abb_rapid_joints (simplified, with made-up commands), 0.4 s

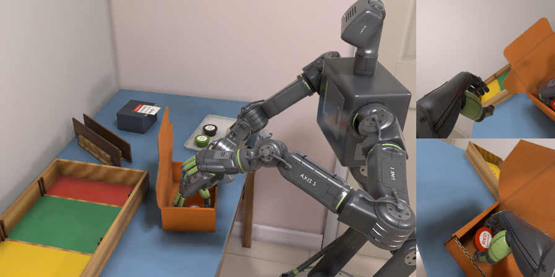R joints 56 -1 -67 76 21 -78 54, 540 105 39, 0 1 -100, 98 22 0, 57, tips 15 7 124, 21 78 126, 4 80 125, -12 73 122, -28 90 109. L joints 61 73 -49 119 58 -47 34, 534 275 279, 45 -15 -88, -84 27 -47, 32, tips 15 -23 124, 21 -71 125, 4 -71 125, -12 -71 122, -27 -73 109. Torso joints 476. Base. Camera 581 1248 996, -7 -85 -52, -100 8 -1
T_ROB_R: MoveAbsJ [56.2,-1.0,-67.4,76.0,21.3,-77.7,54.2], v10, fine, tool0;
T_ROB_R: g_MoveTo 56.9;
T_ROB_R: Set_thumb [15.0,6.8,124.3];
T_ROB_R: Set_index [21.3,77.9,125.8];
T_ROB_R: Set_middle [4.0,79.7,125.4];
T_ROB_R: Set_ring [-12.4,73.3,122.0];
T_ROB_R: Set_little [-27.7,90.3,108.8];
T_ROB_L: MoveAbsJ [61.5,73.5,-49.3,118.9,57.8,-46.6,33.9], v10, fine, tool0;
T_ROB_L: g_MoveTo 32.5;
T_ROB_L: Set_thumb [15.3,-23.3,124.0];
T_ROB_L: Set_index [21.0,-70.7,125.2];
T_ROB_L: Set_middle [4.2,-70.9,125.0];
T_ROB_L: Set_ring [-12.5,-71.1,121.7];
T_ROB_L: Set_little [-27.2,-73.3,109.3];
Set_torso [475.7];
Set_base [0.0,0.0,0.0];

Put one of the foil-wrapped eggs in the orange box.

T_ROB_R: MoveAbsJ [60.5,-0.2,-63.2,83.2,25.0,-87.2,53.0], v200, fine, tool0;
T_ROB_R: g_MoveTo 71.1;
T_ROB_R: Set_thumb [15.1,4.9,124.4];
T_ROB_R: Set_index [21.3,89.1,126.0];
T_ROB_R: Set_middle [4.0,89.7,125.4];
T_ROB_R: Set_ring [-12.4,90.1,122.0];
T_ROB_R: Set_little [-28.1,92.4,108.4];
T_ROB_L: MoveAbsJ [61.5,73.5,-49.3,118.9,57.7,-46.7,33.9], v10, fine, tool0;
T_ROB_L: g_MoveTo 33.0;
T_ROB_L: Set_thumb [15.4,-23.1,124.1];
T_ROB_L: Set_index [21.0,-71.2,125.2];
T_ROB_L: Set_middle [4.2,-71.6,125.2];
T_ROB_L: Set_ring [-12.5,-71.8,121.7];
T_ROB_L: Set_little [-27.1,-73.2,109.3];
